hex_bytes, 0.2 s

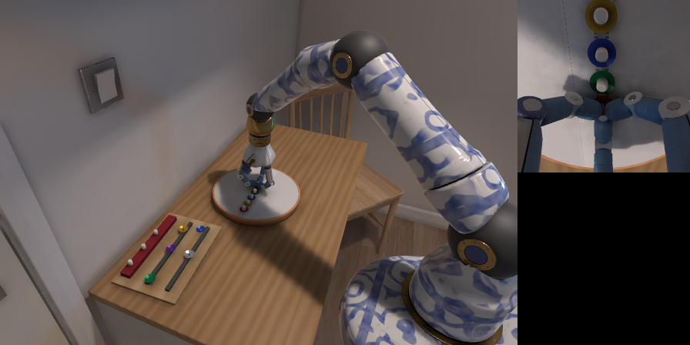R 13 595 772, 0 100 0, -62 0 78, 5, tips 0 -11 132, 9 5 131, -9 5 132. Base. Camera 626, 2 58 82, 100 -3 0

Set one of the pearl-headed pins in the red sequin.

800800800800800800F6A8007BF81A84081A81A7C0827827800800800
